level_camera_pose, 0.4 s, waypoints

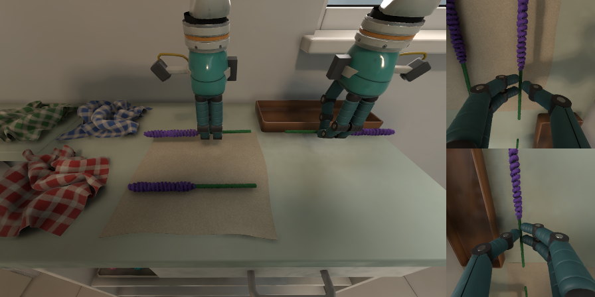R 207 192 274, 0 99 11, -3 11 -99, 1, tips 0 -9 145, 12 8 146, -12 9 146. L -22 196 276, 0 100 8, 0 -8 100, 3, tips 0 10 144, 12 -11 146, -12 -10 146. Base. Head 0 42. Camera 1049, 0 67 74, 100 0 0
R552548319500599511497511401001t500500500i500500500m500500500 L495549319500600508500492600003t500500500i500500500m500500500 B500500500 E500500

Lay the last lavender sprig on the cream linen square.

R552548319501599511497511401000t500504498i500497499m500498499 L495550305500600505501495600000t500498499i500502499m500502499
